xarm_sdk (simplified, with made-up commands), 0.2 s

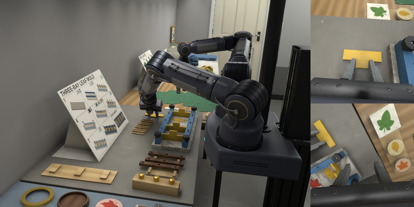R 322 -443 132, 0 -1 -100, -41 -91 1, 57. L 454 -330 17, -3 -64 -77, -100 4 0, 31. Base. Camera 187 1147 570, 16 -94 -31, -98 -18 3
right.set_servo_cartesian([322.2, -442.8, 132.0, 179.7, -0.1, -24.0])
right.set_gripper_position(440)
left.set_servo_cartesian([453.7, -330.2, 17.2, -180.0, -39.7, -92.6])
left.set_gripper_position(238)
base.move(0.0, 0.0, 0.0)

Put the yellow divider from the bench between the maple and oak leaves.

left.set_servo_cartesian([454.4, -330.1, 41.1, -179.9, -39.7, -92.6])
left.set_gripper_position(0)
